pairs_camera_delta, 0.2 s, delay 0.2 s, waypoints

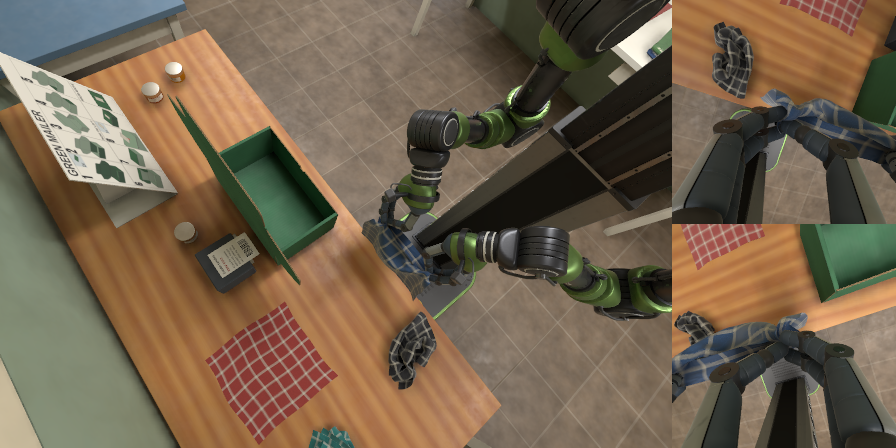R 128 -10 750, -38 48 79, -40 -85 33, 0, tips 0 -4 141, 12 4 144, -12 6 145. L 219 110 720, -38 48 79, -76 -65 3, 0, tips 0 5 141, 12 -5 145, -12 -5 144. Base. Camera 934, 12 -32 -94

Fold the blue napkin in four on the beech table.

R: position x=-27 y=+22 z=+11 rotation rx=+0.3 ry=+0.3 rz=+0.1 thumb thumb_x=+0 thumb_y=+18 thumb_z=-11 index index_x=+0 index_y=-16 index_z=-9 middle middle_x=+0 middle_y=-18 middle_z=-10 | L: position x=-25 y=+22 z=+11 rotation rx=+0.6 ry=+0.7 rz=-0.5 grip=+1 thumb thumb_x=+0 thumb_y=-20 thumb_z=-12 index index_x=+0 index_y=+17 index_z=-9 middle middle_x=+0 middle_y=+14 middle_z=-8 | base forward=+0 left=+0 turn_left=+0.0
